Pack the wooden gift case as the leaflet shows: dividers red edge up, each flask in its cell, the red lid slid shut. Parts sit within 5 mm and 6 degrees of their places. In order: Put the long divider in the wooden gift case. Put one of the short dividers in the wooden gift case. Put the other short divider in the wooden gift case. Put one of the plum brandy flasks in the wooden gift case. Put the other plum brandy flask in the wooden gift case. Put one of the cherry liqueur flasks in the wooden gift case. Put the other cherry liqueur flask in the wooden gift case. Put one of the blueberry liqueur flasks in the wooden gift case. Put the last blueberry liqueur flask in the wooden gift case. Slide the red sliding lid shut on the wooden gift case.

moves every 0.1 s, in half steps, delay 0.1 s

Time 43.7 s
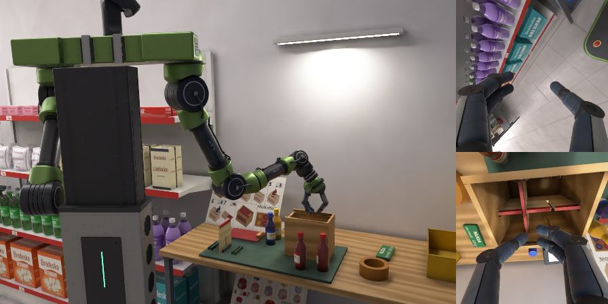C509 R589629637507599514411500545015t500484645i512515646m488516646e499588591 L353630625497584554505555416059t500539645i512462646m488462646e358577523

R364500529
R362510530
R361514532500502500500i500501500
R361516532
R361516532
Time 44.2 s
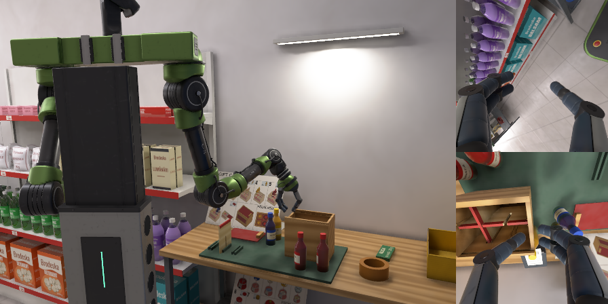C509 R561630643508599514411500546020t500481645i512518646m488518646e483594586 L353630625497584554505555416059t500539645i512462646m488462646e358577523

R362516530
R362516530
R362518530
R363516531
R363516531
